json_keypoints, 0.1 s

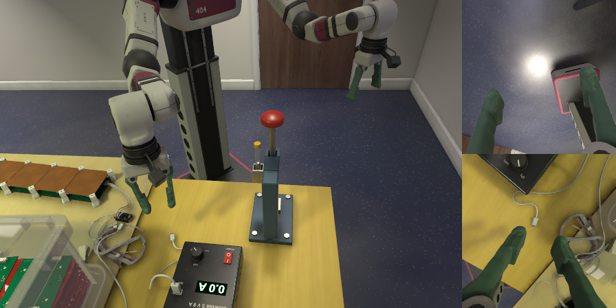R 552 -460 129, 11 -4 -99, -34 -94 0, 35. L 562 212 149, 0 0 -100, 0 -100 0, 100. Camera 1034 -562 609, -66 41 -63, 58 81 -9
{"right": {"points": [538.4, -455.2, 247.7, 561.5, -434.3, 128.5, 542.5, -486.2, 128.5]}, "left": {"points": [562.1, 211.9, 268.8, 562.1, 152.0, 148.7, 562.1, 272.0, 148.8]}}

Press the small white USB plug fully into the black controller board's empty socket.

{"right": {"points": [538.5, -455.3, 228.4, 561.7, -434.3, 109.3, 542.6, -486.3, 109.3]}, "left": {"points": [562.3, 211.8, 249.6, 562.2, 151.9, 129.6, 562.3, 271.9, 129.7]}}
